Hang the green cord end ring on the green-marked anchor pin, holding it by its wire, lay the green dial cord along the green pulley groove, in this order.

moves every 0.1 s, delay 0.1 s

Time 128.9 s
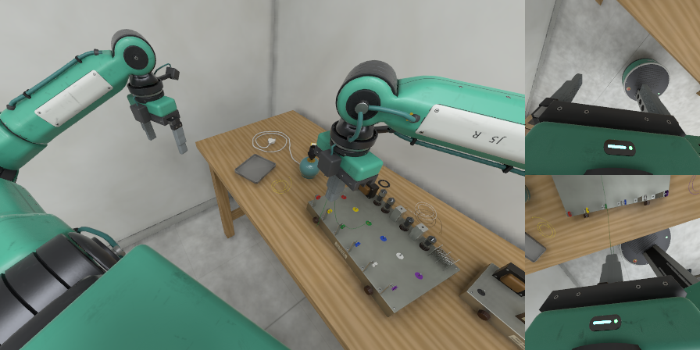C543 R533587322500600500541500409000e614540276 L436585367500600499585499447110e365567321

R489512493e494502505
R489512493
R490512493
R490513494
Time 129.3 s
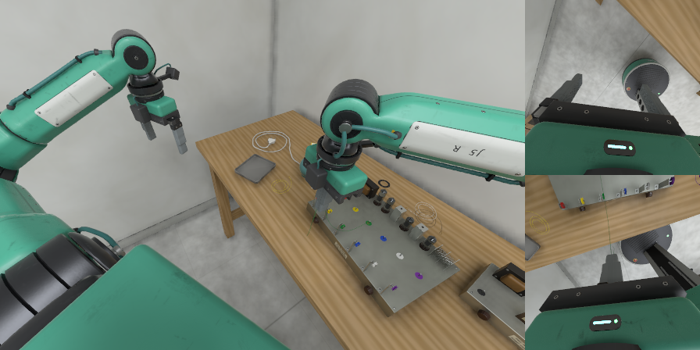C543 R528592320500600500541500409000e612541278 L436585367500600499585499447110e365567321

R491514494
R491514494
R492514494
R493515495
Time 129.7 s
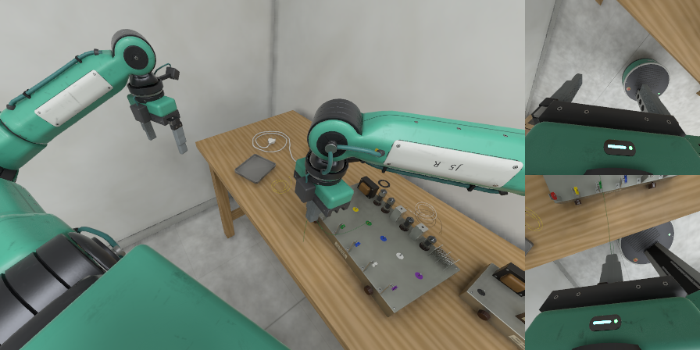C543 R524599318500600500541500409000e610544281 L436585367500600499585499447110e365567321

R494517495
R495519496
R496520497
R498522497
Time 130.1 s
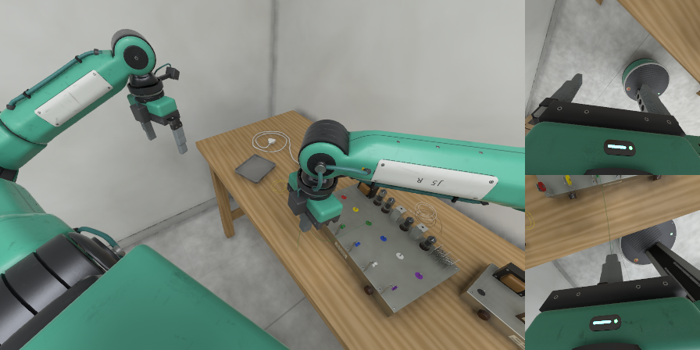C543 R522607317500600500541500409000e609549282 L436585367500600499585499447110e365567321

R499523498
R501526499
R503530499
R504532500
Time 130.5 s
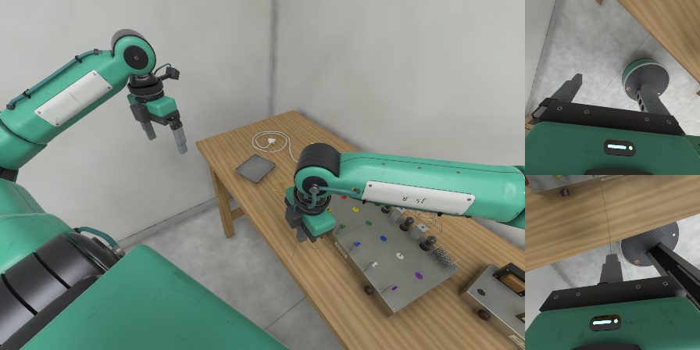C543 R522619317500600500541500409000e609555283 L436585367500600499585499447110e365567321

R504532500
R505532501
R506532501
R507532502
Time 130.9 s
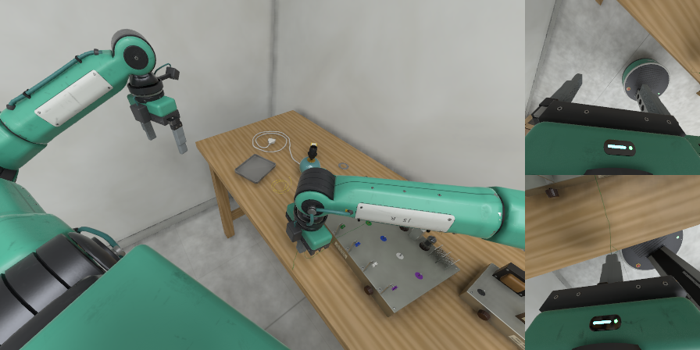C543 R524634318500600500541500409000e609564282 L436585367500600499585499447110e365567321

R507531502
R506526502
R505520501
R503511500
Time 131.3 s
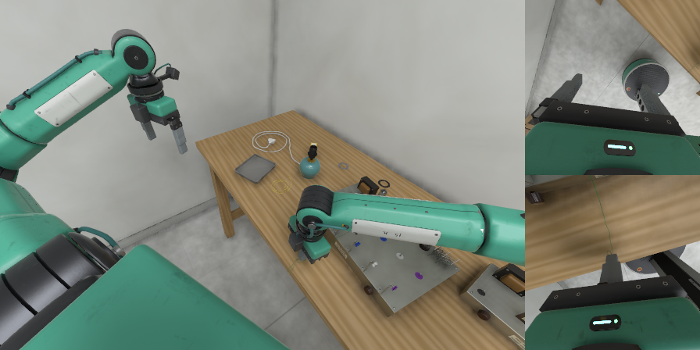C543 R527645319500600500541500409000e610570281 L436585367500600499585499447110e365567321

hold
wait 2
R501499499
hold
R500499499500500500520
